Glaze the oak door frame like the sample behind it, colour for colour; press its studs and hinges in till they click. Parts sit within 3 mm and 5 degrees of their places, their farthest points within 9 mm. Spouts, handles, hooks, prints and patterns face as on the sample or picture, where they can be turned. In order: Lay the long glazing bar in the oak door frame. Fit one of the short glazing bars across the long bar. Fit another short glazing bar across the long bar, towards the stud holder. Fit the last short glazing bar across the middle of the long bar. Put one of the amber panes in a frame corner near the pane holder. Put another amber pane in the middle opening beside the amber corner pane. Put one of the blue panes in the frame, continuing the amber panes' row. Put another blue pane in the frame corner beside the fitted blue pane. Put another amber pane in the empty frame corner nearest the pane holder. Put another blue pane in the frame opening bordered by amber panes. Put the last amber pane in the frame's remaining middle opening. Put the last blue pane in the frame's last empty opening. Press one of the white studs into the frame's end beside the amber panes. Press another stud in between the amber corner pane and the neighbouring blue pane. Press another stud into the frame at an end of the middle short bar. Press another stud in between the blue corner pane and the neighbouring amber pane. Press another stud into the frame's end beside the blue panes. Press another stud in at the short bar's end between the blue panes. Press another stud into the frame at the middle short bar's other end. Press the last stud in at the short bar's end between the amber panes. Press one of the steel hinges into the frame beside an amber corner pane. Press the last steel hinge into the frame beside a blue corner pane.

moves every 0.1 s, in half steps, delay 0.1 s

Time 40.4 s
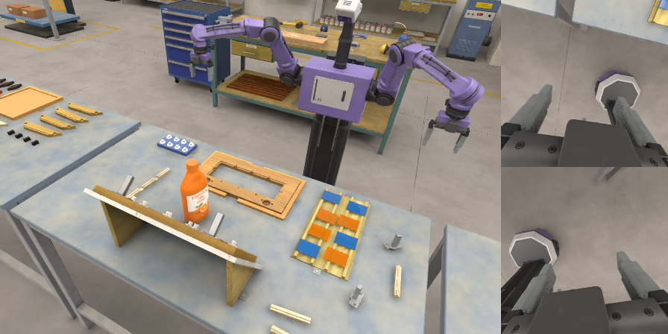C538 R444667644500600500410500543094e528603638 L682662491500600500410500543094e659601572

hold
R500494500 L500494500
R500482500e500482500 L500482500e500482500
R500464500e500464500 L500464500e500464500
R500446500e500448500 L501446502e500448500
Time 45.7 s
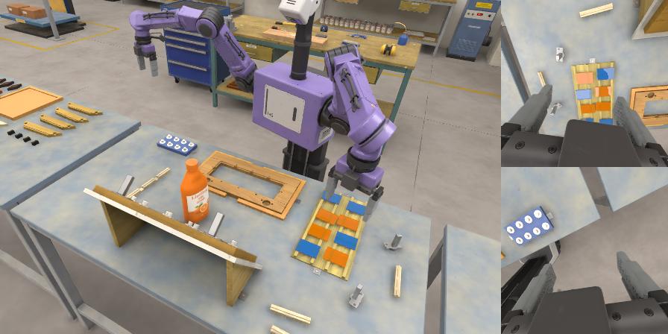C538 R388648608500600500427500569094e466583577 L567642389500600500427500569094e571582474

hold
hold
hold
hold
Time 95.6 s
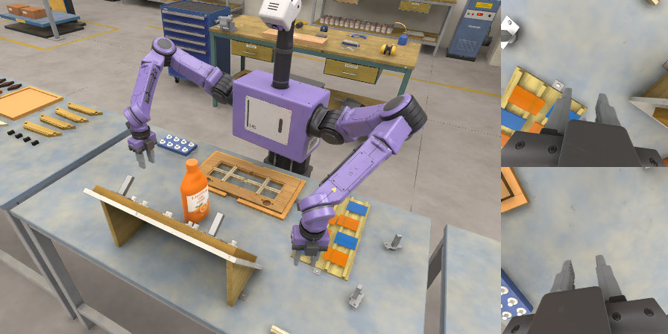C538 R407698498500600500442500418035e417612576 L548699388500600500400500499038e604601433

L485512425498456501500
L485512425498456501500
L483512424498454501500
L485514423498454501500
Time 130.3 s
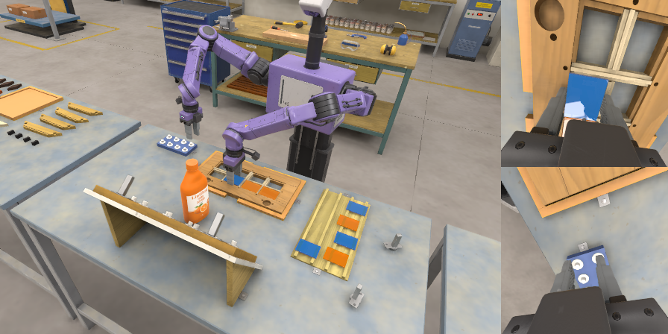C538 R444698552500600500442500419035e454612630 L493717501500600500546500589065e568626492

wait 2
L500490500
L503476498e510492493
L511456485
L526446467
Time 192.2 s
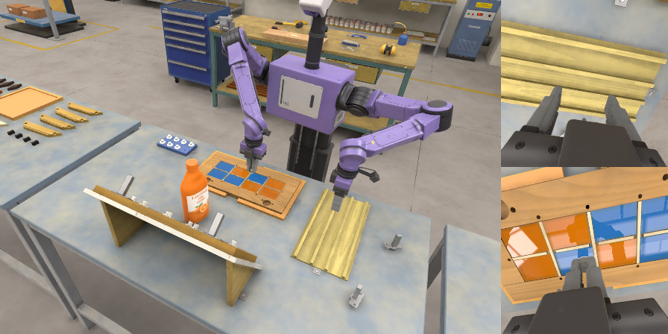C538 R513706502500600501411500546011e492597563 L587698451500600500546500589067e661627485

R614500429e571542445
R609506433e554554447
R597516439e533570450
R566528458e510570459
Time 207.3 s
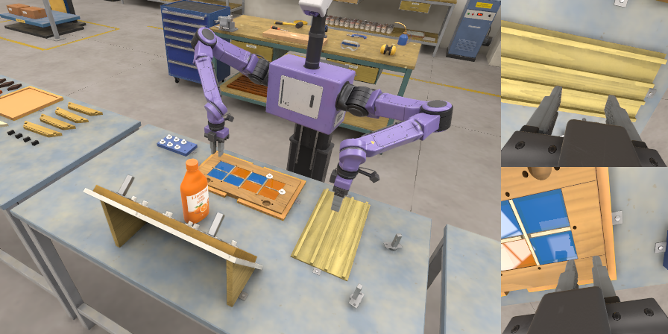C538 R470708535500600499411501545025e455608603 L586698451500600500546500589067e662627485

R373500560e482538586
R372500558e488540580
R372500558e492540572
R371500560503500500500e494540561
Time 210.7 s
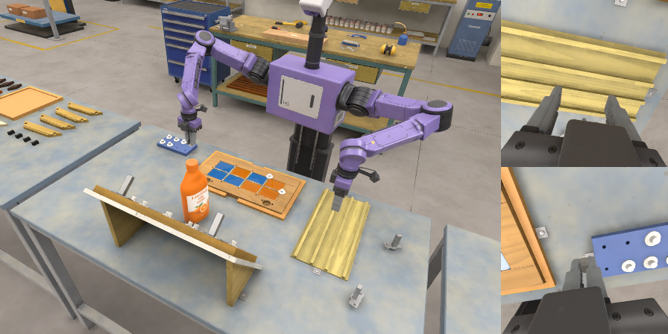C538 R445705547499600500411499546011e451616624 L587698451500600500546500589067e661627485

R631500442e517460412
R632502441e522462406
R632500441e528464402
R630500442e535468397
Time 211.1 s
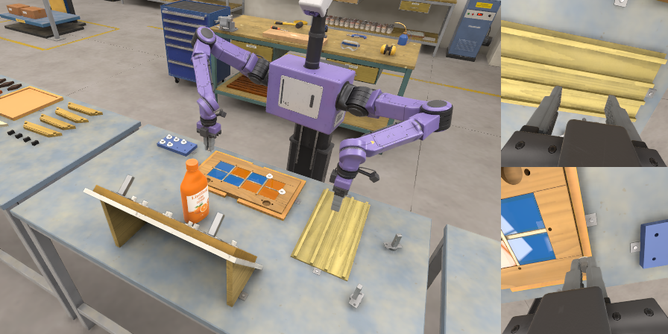C538 R467706538499600500411499546011e454609609 L587698451500600500546500589067e661627485

R630500442e542472397
R631502442e550478394
R632502441e557484396
R628506442e561490398
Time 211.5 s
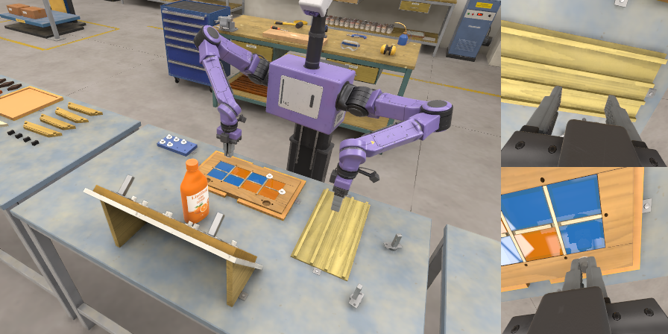C538 R488706528499600500411499546011e461603591 L586698451500600500546500589067e661627485

R620512445e562498405
R596522456e553508419
R561534472e534516441
R530534486e516518464
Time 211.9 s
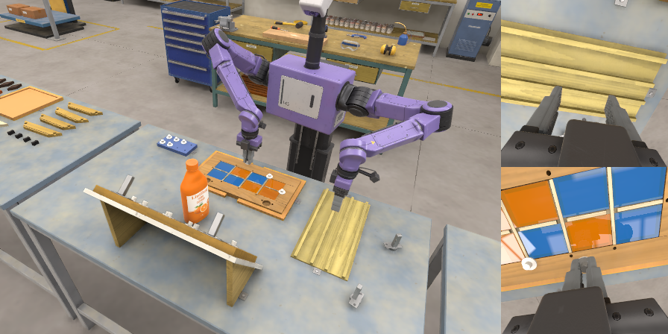C538 R509708519499600501411499546011e472602574 L587698451500600500546500589067e661627485

hold
hold
R500502500
hold
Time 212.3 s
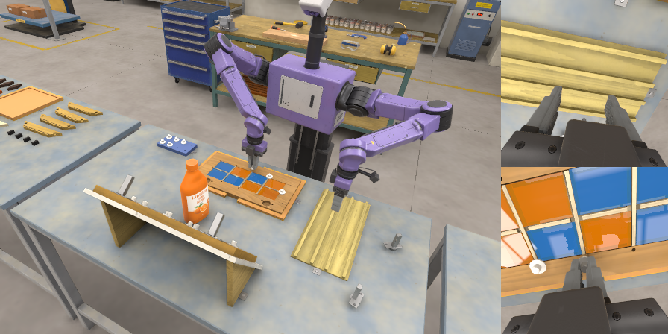C538 R512712517500600500411500546011e474604570 L586698451500600500546500589067e661627485

hold
R499504498
R496506498
R496510498
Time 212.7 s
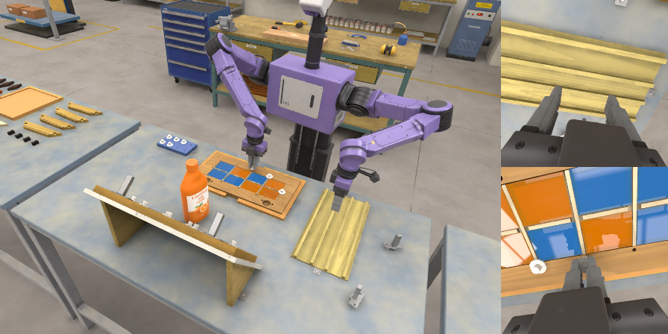C538 R513712517500600500411500546011e474604570 L587698451500600500546500589067e662627485

R499510498
R500510500
R500512500
R500522500
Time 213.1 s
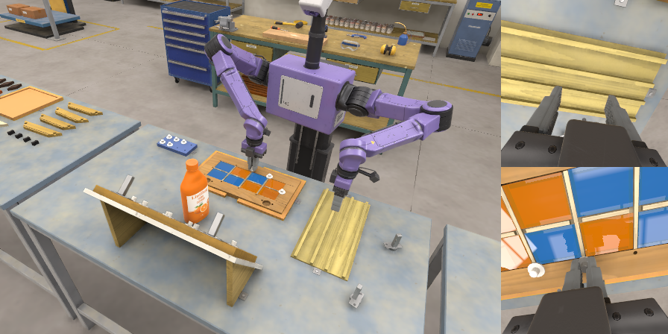C538 R512714517500600500411500546011e474605569 L587698451500600500546500589067e662627485

R500532500
R500538500
R500542500
R500544500
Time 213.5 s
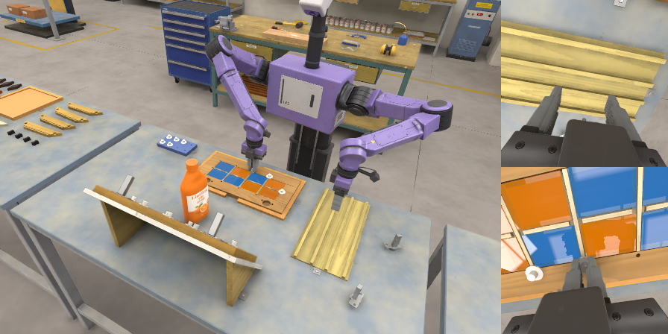C538 R512716517500600499411500546011e474606568 L587697452500600500546500589067e661626485

R500540500
R500518500e493512497
R500500500e492504506
R500494500
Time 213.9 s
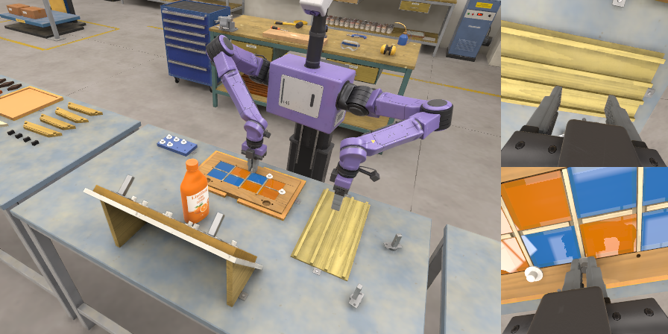C538 R512716517499600499411500546011e474606567 L587698452500600500546500589067e661626485

hold
hold
hold
hold
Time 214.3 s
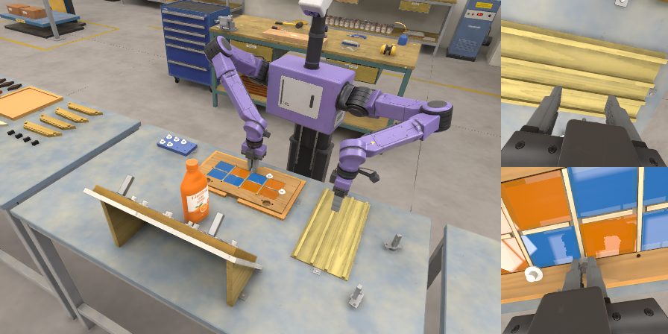C538 R512716517500600500411500546011e474606568 L587698451500600500546500589067e662627485

hold
R500496500500500500517
hold
hold
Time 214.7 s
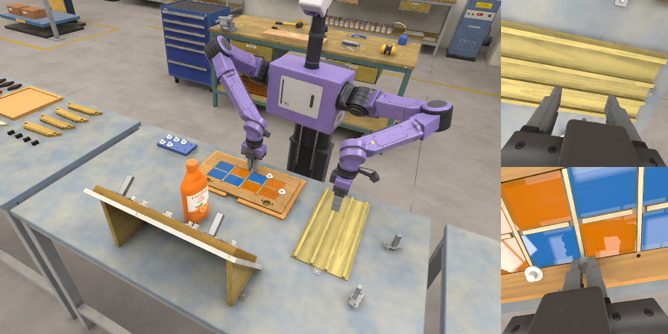C538 R512716517500600500411500546017e474606568 L586698451500600500546500589067e662627485

hold
R500494500
R500482500
R487468509
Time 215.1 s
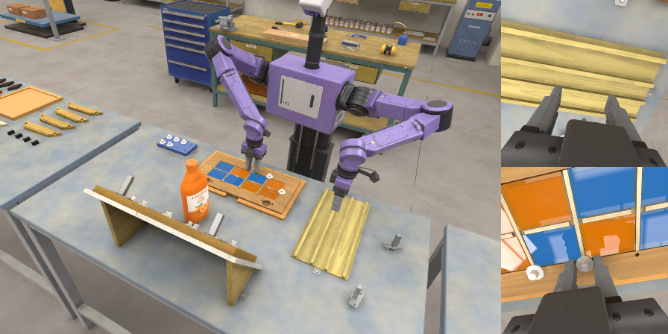C538 R512715517500600500411500546028e474606568 L586698451500600500546500589067e662626485

R465458523500500500497
R434462542e455482576
R405476560e441492593
R387490572e434502608
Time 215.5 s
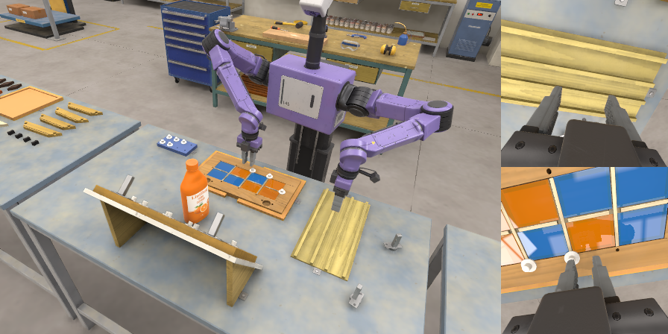C538 R505708521500600500411500546025e470603575 L587698451500600500546500589067e662627485

R379498575e439508614
R378500577e445516620
R378500577e452524622
R379500578e460530624
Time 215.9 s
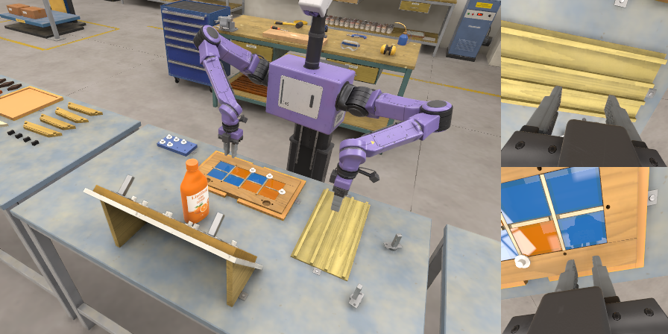C538 R485707533500600499411500546025e460604594 L586698451500600500546500589067e662627485

R379502578e468536625
R376502578e479542623
R376502578e487548620
R376500578e494554612
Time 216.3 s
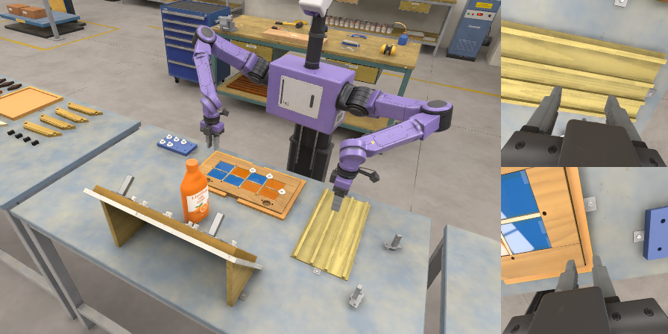C538 R464707546500600499411501546025e453610616 L586698451500600500546500589067e662627485

R378500577e499560606
R376502578e505566597
R376504578e508568585
R390510570e509562565
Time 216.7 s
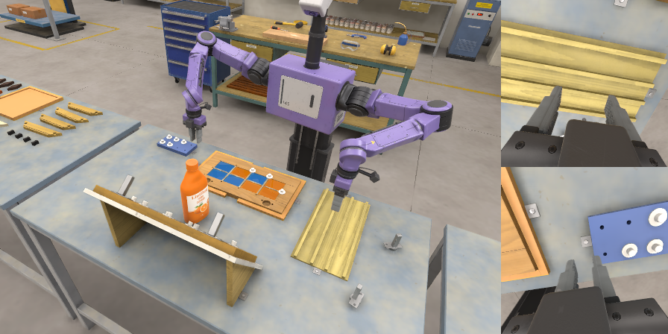C538 R444707559500600499411501545025e453620635 L587698451500600500546500589067e662627485

R416518554e506548540
R445520536
hold
hold
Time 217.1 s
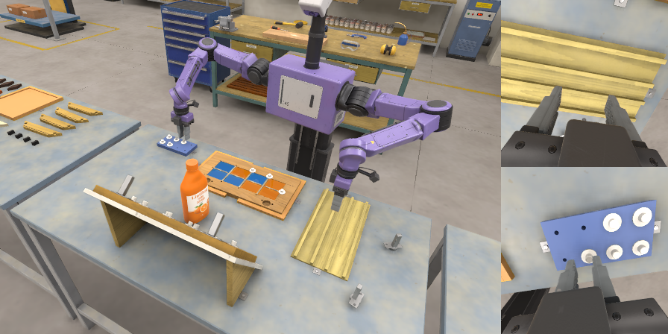C538 R430710568500600499411501545025e454630644 L586698451500600500546500589067e662627485

hold
hold
R498500501
R498504501
R498520501
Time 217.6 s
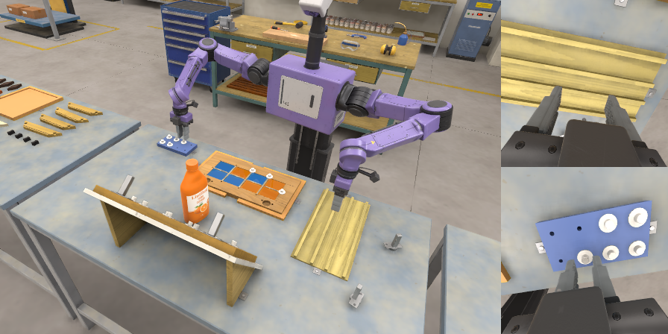C538 R429710568500600500411500546025e454630645 L587698451500600500546500589067e662627485

R498536501
R498536501
R500526500
hold
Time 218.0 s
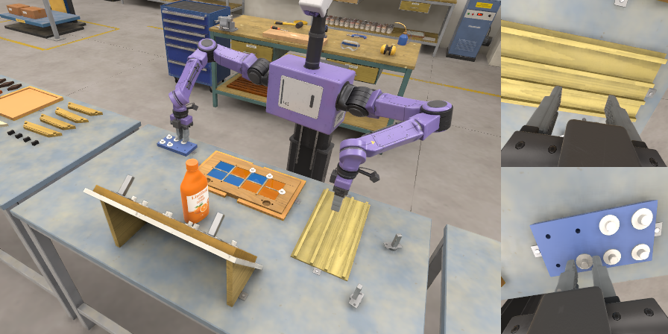C538 R429715569500600500411500546025e453631644 L587698451500600500546500589067e662627485

hold
hold
R500500500500500500475
hold
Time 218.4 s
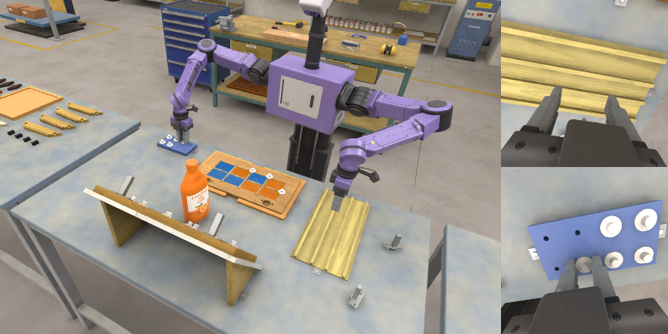C538 R429716569500600500411500546025e453631643 L587698451500600500546500589067e662627485

hold
hold
R500494500
R506468498e504502509
R517440490e507488510
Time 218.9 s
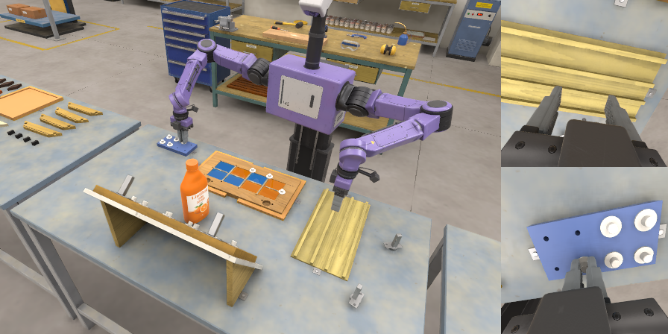C538 R429716569500600500411500546011e453631643 L587698451500600500546500589067e662627485

R545436470e504468495
R577450453e498448470
R598474438
R607488429
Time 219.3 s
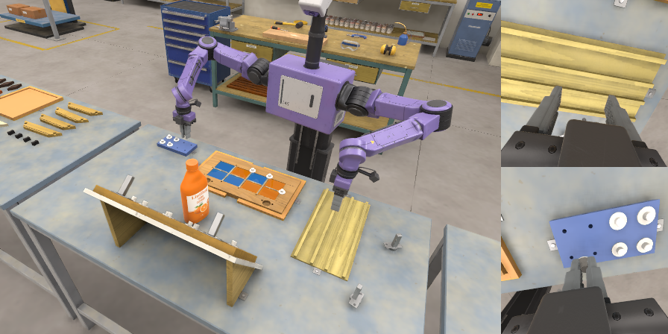C538 R435707565499600500411499546011e454627642 L586698451500600500546500589067e661627485

R610498427
R613500428e497444406
R613502428e501452404
R613502428e506458398
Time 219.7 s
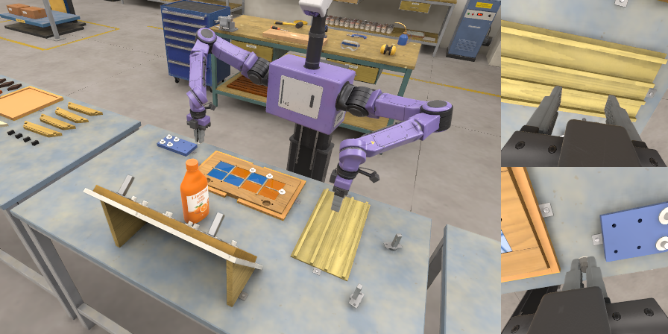C538 R453705553499600501411498546011e453614628 L586698451500600500546500589067e661627485

R611500429e513458393
R611500429e520462390
R611500429e526468388
R611504429e534474388
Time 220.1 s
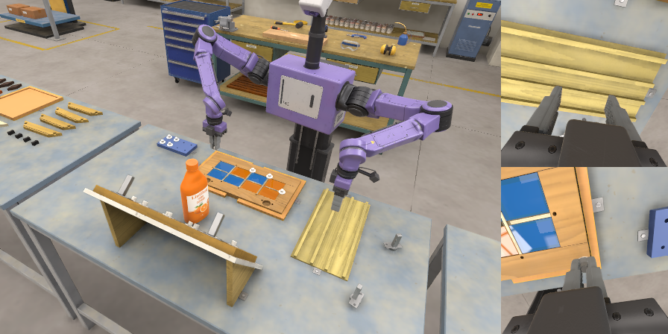C538 R472705541499600501411499546011e455607610 L586698451500600500546500589067e661626485

R605510431e538484390
R595518437e537494400
R565528457
R535536477
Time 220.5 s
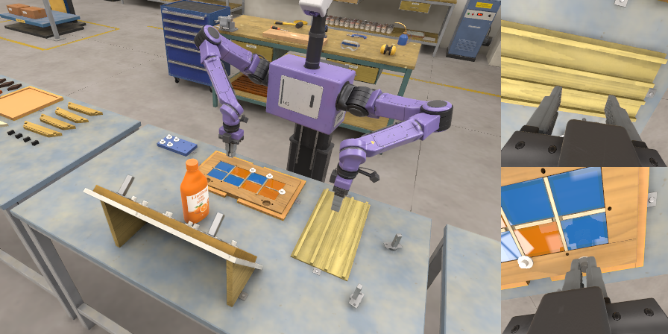C538 R490707529499600501411499546011e461603591 L587698451500600500546500589067e661627485

R510528490
hold
hold
hold
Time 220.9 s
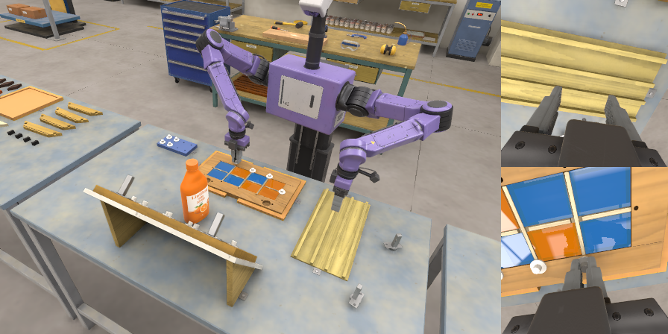C538 R494712526500600500411500546011e463605584 L586698451500600500546500589067e662627485

hold
R500504500
R500508500
R500512500
